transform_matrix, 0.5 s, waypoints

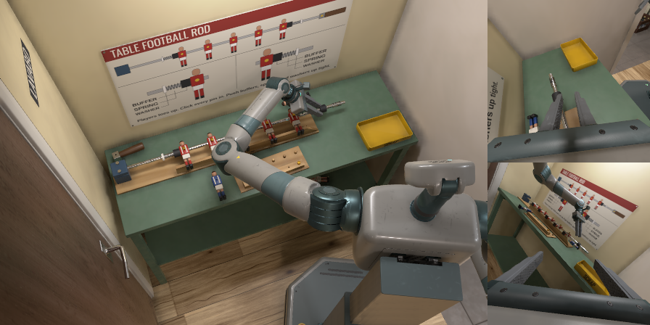R 345 -101 113, 60 79 -12, 73 -48 48, 128. L 652 235 127, 16 -66 -74, -98 -19 -4, 30. Base. Camera -482 414 1791, 46 5 -89, 10 -100 -1
right matrix: -0.321 0.734 0.599 0.345 0.373 -0.483 0.792 -0.101 0.871 0.477 -0.119 0.113; gripper: 0.128
left matrix: 0.113 -0.980 0.161 0.652 -0.728 -0.192 -0.659 0.235 0.677 -0.043 -0.735 0.127; gripper: 0.030
base: 0.000 0.000 0.000

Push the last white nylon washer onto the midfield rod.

right matrix: -0.320 0.734 0.599 0.345 0.374 -0.483 0.792 -0.102 0.871 0.477 -0.120 0.113
left matrix: -0.363 -0.897 -0.254 0.505 -0.712 0.443 -0.545 0.379 0.600 -0.017 -0.799 0.128
